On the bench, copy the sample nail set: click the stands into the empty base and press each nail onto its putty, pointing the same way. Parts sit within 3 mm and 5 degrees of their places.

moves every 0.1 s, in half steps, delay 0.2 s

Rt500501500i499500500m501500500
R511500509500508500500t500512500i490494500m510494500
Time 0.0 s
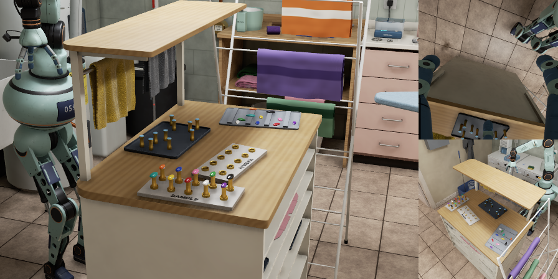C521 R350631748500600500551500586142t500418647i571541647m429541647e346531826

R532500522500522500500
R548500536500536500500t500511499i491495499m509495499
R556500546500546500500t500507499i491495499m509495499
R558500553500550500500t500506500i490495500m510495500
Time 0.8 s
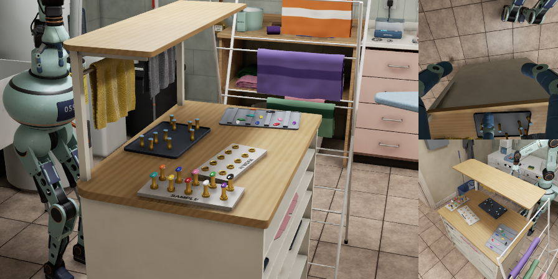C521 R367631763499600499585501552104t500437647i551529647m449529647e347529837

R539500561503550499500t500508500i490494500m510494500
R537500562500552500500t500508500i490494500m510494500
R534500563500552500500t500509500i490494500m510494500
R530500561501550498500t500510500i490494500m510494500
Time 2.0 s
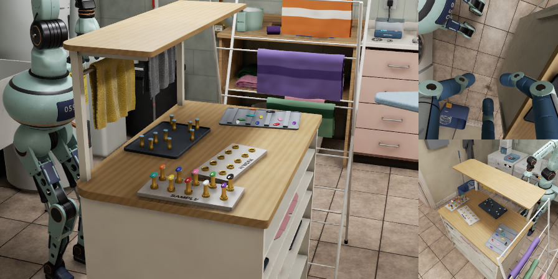C521 R385631804499600499582500443039t500469646i523513646m477513646e334526859

R499500517t500497502i505503503m495503503
Rt500497502i508504503m492504503
R501500498502500501500i509505504m491505504
Rt500499501
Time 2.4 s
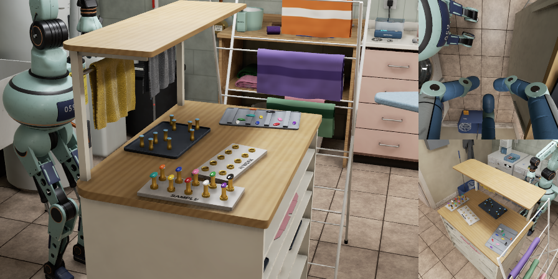C521 R385631810500600499570499428021t500477644i514509643m486509643e329526862

hold
hold
B501498500
B501496501
B502493501
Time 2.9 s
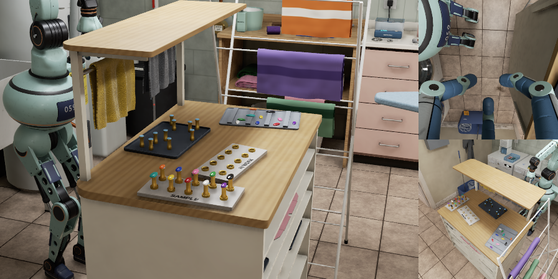C521 R385631810500600500570500428038t500473646i523513647m477513647e329526862

B503491501
B503490502
B504488502
B505486502
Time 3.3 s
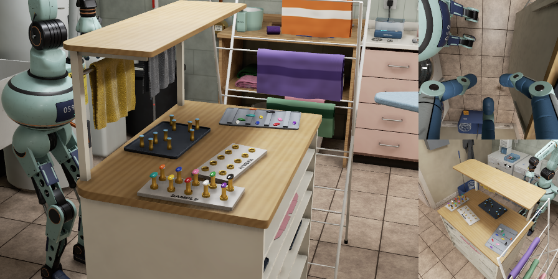C521 R384631808500600500570500429038t500473646i523514647m477513647e329526859

B505484502
B506482503
B507480503
B507478503
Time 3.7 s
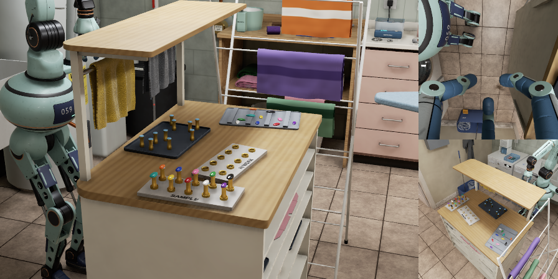C521 R383631802500600500570500429038t500473646i523514647m477513647e327526852

B507477504
B508475504
B509473504
B509472504
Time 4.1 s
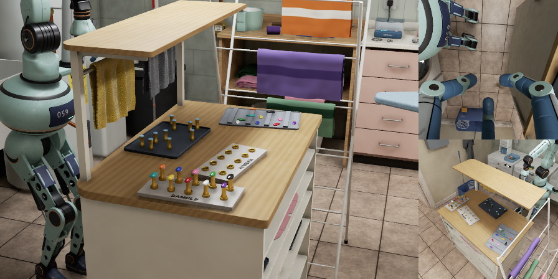C521 R382631794500600500571500430038t500473646i523514647m477513647e325526843

B510471504
B510469505
B511468505
B511467505
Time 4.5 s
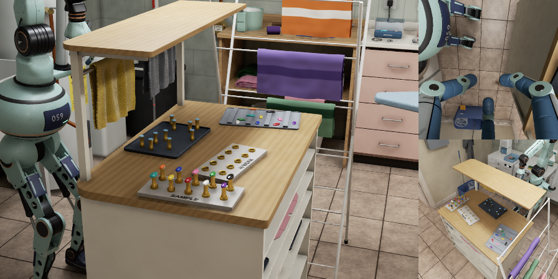C521 R380631780500600500572500431038t500473646i523514647m477513647e322526830

B511466505
B512464506
B512464506
B512463505
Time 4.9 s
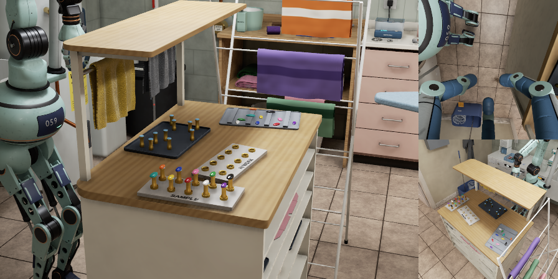C521 R378631766500600500573500432038t500473646i523514647m477513647e319526814

B513462505
B513461506
B513461506
B513461506
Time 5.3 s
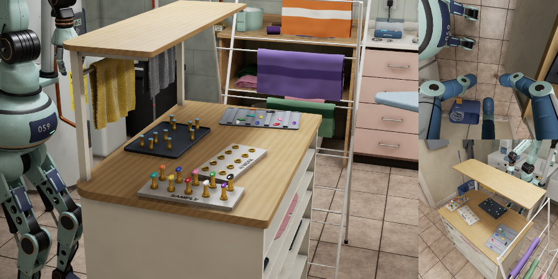C521 R375631750500600500574500433038t500473646i523514647m477513647e316526797

B513461506
B513460506
B513459506
B513460506
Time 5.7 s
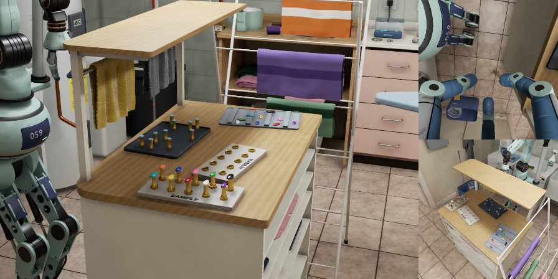C521 R373631733500600500575500434038t500473646i523514647m477513647e313526779

B513460507
B513460506
B513461506
B513461506
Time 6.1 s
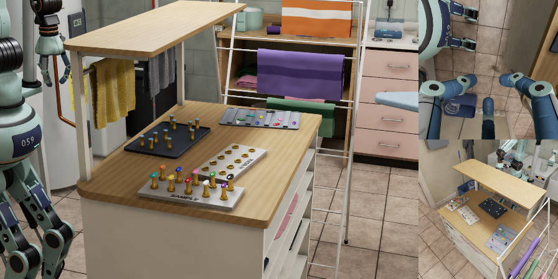C521 R371631715500600500577500436038t500473646i523514647m477513647e311526760

B513462506
B513463506
B512463506
B511464505
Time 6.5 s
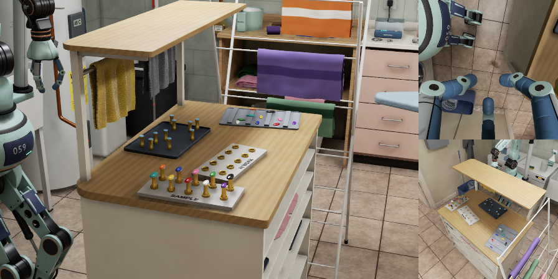C521 R370631700500600500578500437038t500473646i523514647m477513647e308526742

B511465505
B511467505
B511467505
B511468505
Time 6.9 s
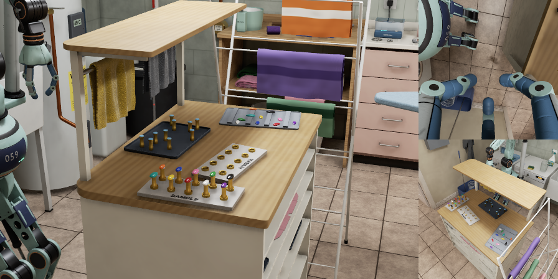C521 R369631683500600500579500438038t500473646i523514647m477513647e306526725

B510470505
B509471504
B509473504
B509474504
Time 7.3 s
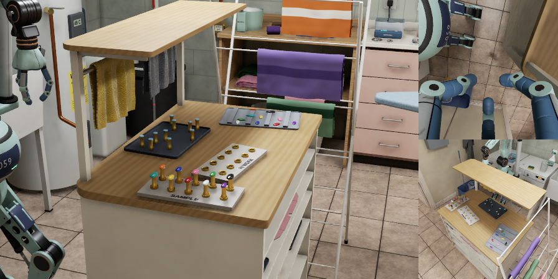C521 R368631667500600500580500440038t500473646i523514647m477513647e305526710

B508475504
B507477503
B507479503
B507481503
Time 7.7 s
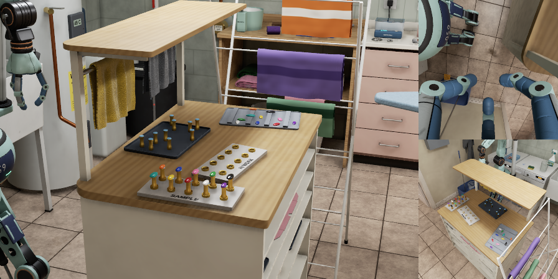C521 R368631657500600500581500441038t500473646i523514647m477513647e304526698

B506482503
B505484502
B504487502
B504489502
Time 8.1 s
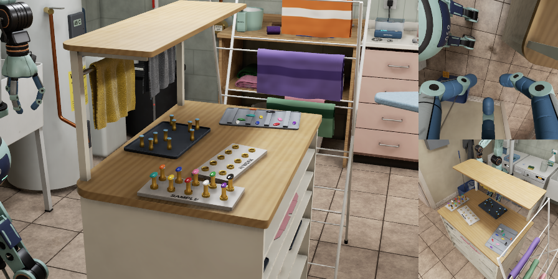C521 R368631647500600500581500442038t500473646i523514647m477513647e304526688

B503490502
B502492501
B502494501
hold
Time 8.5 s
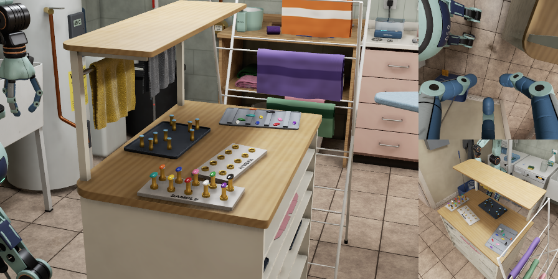C521 R368631642500600500582500442038t500473646i523514647m477513647e303526683

B501499500
B500499501
B500497504
B501495507
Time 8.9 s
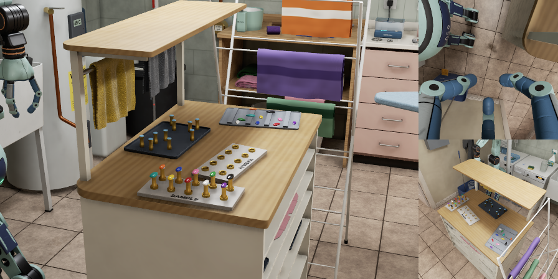C521 R368631641500600500582500442038t500473646i523514647m477513647e303526681

B502492510
B502490513
B502489516
B502487519
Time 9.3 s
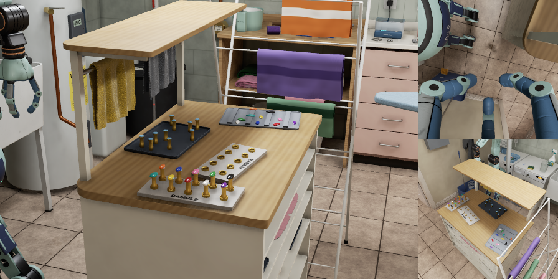C521 R368631640500600500583500444038t500473646i523514647m477513647e303526679

B503484522
B504482524
B504481527
B504479530
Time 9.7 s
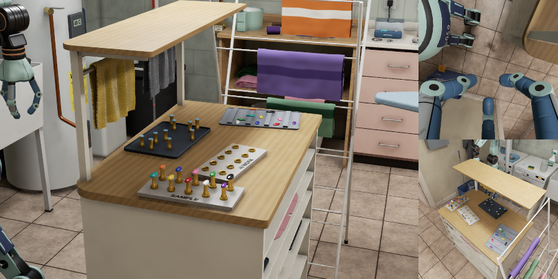C521 R369631637500600500586500449038t500473646i523514647m477513647e302526672

B505477533
B505475535
B505473537
B506472539
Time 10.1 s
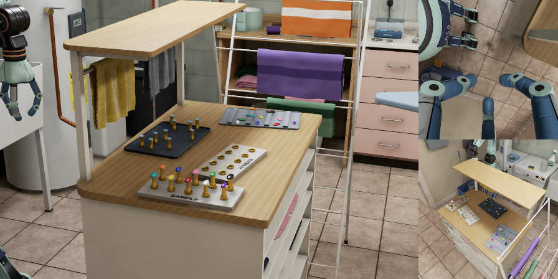C521 R370631633500600500590500457038t500473646i523514647m477513647e300526662

B507471542
B507469544
B507468544
B507466547
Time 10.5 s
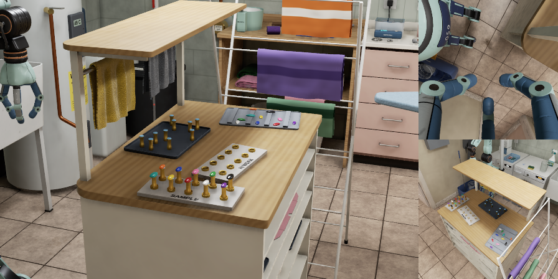C521 R373631628500600500594500466038t500473646i523514647m477513647e300526648

B507465549
B508465550
B508464551
B509463553
